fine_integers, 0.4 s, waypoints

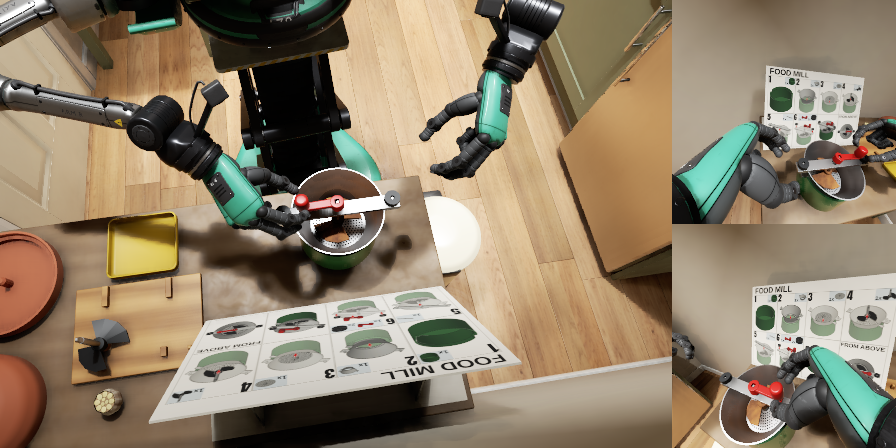R 453 -46 171, -2 72 -69, 100 3 1, 32, tips 15 24 124, 23 71 125, 6 71 125, -10 40 66, -21 39 59. L 435 176 205, 2 -72 -70, -100 -3 0, 44, tips 15 -17 124, 23 -76 125, 6 -76 125, -10 -40 67, -22 -39 59. Base. Camera 736 -51 800, -35 9 -93, 24 97 0
45348,-4569,17098,-17103,-17750,-7413,3174,1501,2425,12403,2345,7081,12509,600,7118,12485,-1000,4013,6577,-2100,3901,5943,43518,17632,20455,17779,-17266,7483,4384,1479,-1711,12446,2332,-7584,12514,600,-7605,12526,-971,-4032,6652,-2171,-3900,5930,0,0,0

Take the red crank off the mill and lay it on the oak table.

45354,-3978,16518,-17103,-17788,-7499,3392,1502,2261,12423,2345,7134,12518,597,7178,12499,-1006,4019,6560,-2063,3904,5958,43516,17627,20460,17775,-17266,7485,4387,1484,-1679,12481,2330,-7605,12516,597,-7625,12531,-973,-4036,6662,-2156,-3900,5915,25,7,4
